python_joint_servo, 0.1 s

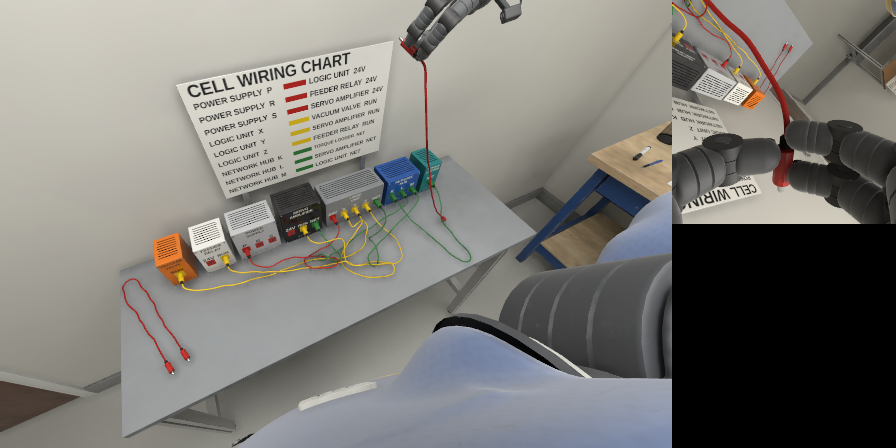R joints 114 84 -82 115 -79 55 11, 550 -398 624, 0 77 -64, -65 49 58, 3, tips 0 -14 159, 15 10 160, -15 14 161. Torso joints 840. Base. Head -26 52. Camera 122 -43 829, 56 -27 -79, -44 -90 0
arm.servo_j([1.986, 1.462, -1.439, 2.007, -1.383, 0.957, 0.195])
arm.gripper.move(0.003)
arm.move_thumb(0.000, -0.014, 0.159)
arm.move_index(0.015, 0.010, 0.160)
arm.move_middle(-0.015, 0.014, 0.161)
torso.move(0.840)
base.move(0.000, 0.000, 0.000)
head.move(-0.451, 0.899)

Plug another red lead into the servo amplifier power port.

arm.servo_j([2.142, 1.388, -1.494, 2.003, -1.349, 1.001, 0.261])
arm.gripper.move(0.000)
arm.move_thumb(0.000, -0.002, 0.152)
arm.move_index(0.015, 0.000, 0.154)
arm.move_middle(-0.015, 0.002, 0.155)
head.move(-0.452, 0.899)
